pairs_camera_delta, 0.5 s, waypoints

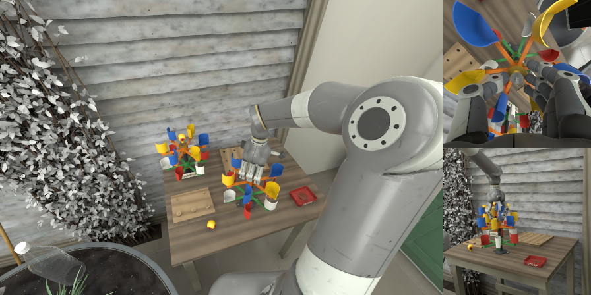R 134 105 778, 0 74 68, -43 61 -67, 33, tips 0 -29 176, 30 27 178, 0 27 178, -30 27 178. Base. Camera 841, 0 -74 -68

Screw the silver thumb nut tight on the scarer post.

position x=+1 y=-2 z=+3 rotation rx=+0.0 ry=+0.2 rz=+0.2 grip=-21 thumb thumb_x=+0 thumb_y=+5 thumb_z=+0 index index_x=+0 index_y=-7 index_z=+0 middle middle_x=+0 middle_y=-6 middle_z=+0 ring ring_x=+0 ring_y=-8 ring_z=+0 | base forward=+1 left=+0 turn_left=+0.0
